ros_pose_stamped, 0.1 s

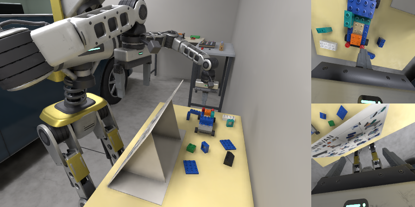R 340 -36 321, 0 0 -100, 0 -100 0, 110. L 424 430 103, 0 -1 -100, -97 -26 0, 0. Base. Camera 676 -440 532, -48 75 -45, 84 55 3
right_pose: {position: {x: 0.3398, y: -0.0356, z: 0.3211}, orientation: {x: -1.000, y: 0.001, z: 0.000, w: 0.000}}
right_gripper: {position: 0.1100}
left_pose: {position: {x: 0.4244, y: 0.4295, z: 0.1034}, orientation: {x: 0.794, y: -0.608, z: 0.003, w: 0.001}}
left_gripper: {position: 0.0000}
base: {forward: 0.0000, left: 0.0000, turn_left: 0.000}

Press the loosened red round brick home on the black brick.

right_pose: {position: {x: 0.3398, y: -0.0356, z: 0.3211}, orientation: {x: -1.000, y: 0.000, z: 0.000, w: 0.000}}
left_pose: {position: {x: 0.4239, y: 0.4284, z: 0.0919}, orientation: {x: 0.794, y: -0.608, z: 0.002, w: 0.001}}
left_gripper: {position: 0.0007}
base: {forward: 0.0001, left: -0.0001, turn_left: 0.000}
